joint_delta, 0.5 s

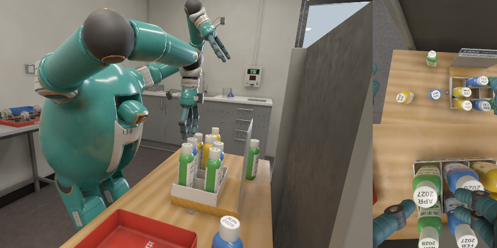R joints 112 51 -80 111 106 -85 -7, 397 -59 251, 0 1 -100, 0 100 1, 45, tips 0 -31 145, 12 31 147, -12 30 146. L joints 117 72 -47 110 -86 108 -25, 446 196 517, 59 0 -81, -1 -100 -1, 126, tips 0 75 145, 12 -74 147, -12 -74 147. Torso joints 467. Base. Camera 610 -700 441, -31 92 -23, 94 33 5

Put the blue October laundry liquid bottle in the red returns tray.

R507402480440484517538501t500499500i500501500m500500500 L497500499500499498500500 B500500500
